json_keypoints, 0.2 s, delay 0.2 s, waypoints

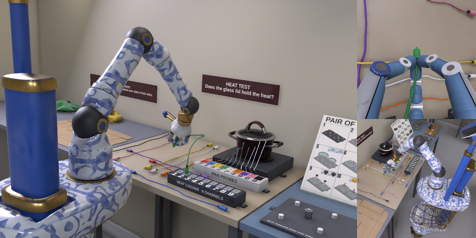R 579 -18 82, 43 46 -78, 83 -55 13, 2, tips 0 -9 147, 8 5 147, -8 4 146. Base. Camera -822 -814 590, 84 48 -24, 50 -87 4
{"arm": {"points": [528.0, -73.0, 175.4, 570.3, -12.2, 80.3, 588.5, -24.4, 83.2], "thumb": [0.0, -8.7, 146.6], "index": [8.2, 5.1, 146.9], "middle": [-8.1, 3.6, 146.4]}, "base": [0.0, 0.0, 0.000]}

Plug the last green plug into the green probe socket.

{"arm": {"points": [483.7, -146.8, 215.8, 511.1, -98.2, 109.0, 523.3, -113.9, 106.9], "thumb": [0.0, -5.5, 145.4], "index": [-2.8, -1.6, 139.7], "middle": [-3.4, 3.6, 144.7]}, "base": [0.1, -0.3, 0.000]}
